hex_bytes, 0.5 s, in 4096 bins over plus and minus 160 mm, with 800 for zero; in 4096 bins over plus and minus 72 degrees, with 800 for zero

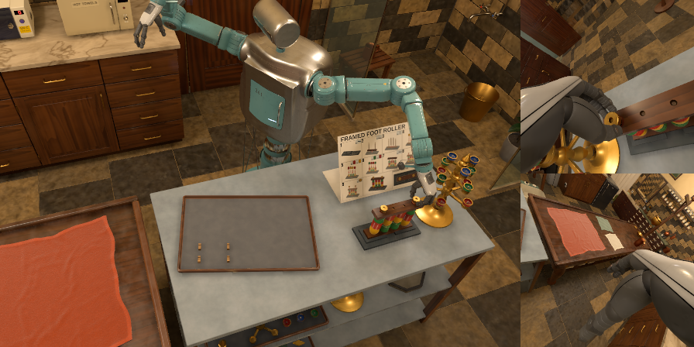R -362 966 1536, 0 100 0, -65 0 -76, 96, tips 15 -12 123, 21 106 124, 4 106 125. L 695 1284 1040, -8 99 11, -61 -14 78, 21, tips 16 -28 125, 25 -64 126, 7 -64 126. Base. Camera 2281, 5 75 66, 100 -7 0

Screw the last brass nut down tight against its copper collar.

8008008008008008000008008008008008008008008008007FE8018037FF725DF2EEE800800800800800800800800800800800800
